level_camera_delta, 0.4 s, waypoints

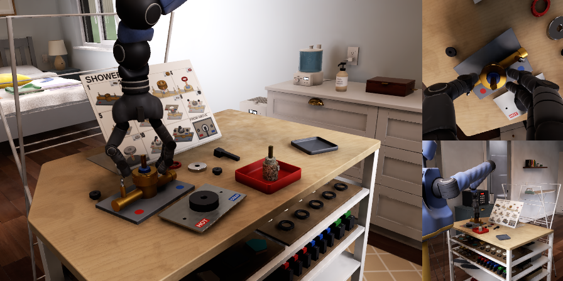R -171 334 785, -1 100 1, 95 0 31, 59, tips 0 -41 177, 15 40 178, -15 40 178. Camera 420, -1 33 94, 100 4 0

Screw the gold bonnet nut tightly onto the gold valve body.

R501500500501402499501t500500500i500500500m500500500
